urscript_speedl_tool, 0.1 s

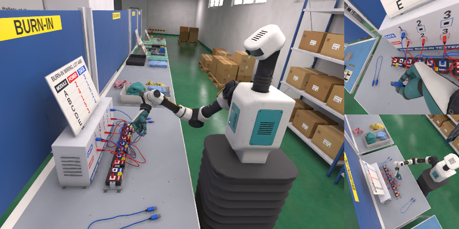R -111 585 934, 44 44 -78, -86 46 -22, 0, tips 16 36 125, 17 57 126, 7 45 63, -10 43 56, -22 43 50. Base. Camera 1619, 3 44 90, 100 -8 0

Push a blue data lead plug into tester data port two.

speedl(in_tool([0.099, 0.036, -0.081, -0.30, 0.82, 0.79]), a=5)
rq_move(254)
set_thumb([0.000, 0.000, 0.000])
set_index([0.000, 0.000, 0.000])
set_middle([0.000, 0.000, 0.000])
set_ring([0.000, 0.000, 0.000])
set_little([0.000, 0.000, 0.000])
set_base([0.000, 0.000, 0.00])
